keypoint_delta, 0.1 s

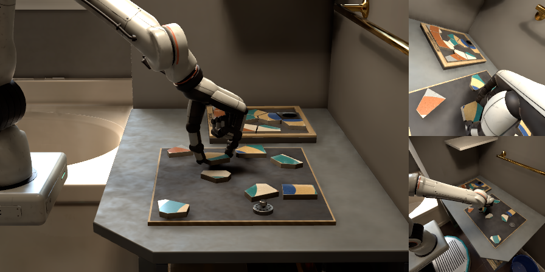R 25 493 1360, 0 100 1, 86 0 51, 31, tips 21 30 177, 21 103 178, 9 61 92, -14 58 83, -30 58 75. Base. Camera 535, 0 32 95, 100 0 0

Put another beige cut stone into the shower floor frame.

R510478515511501510488501491t501515497i502486497m500501497r499501498l500501498 B500500500
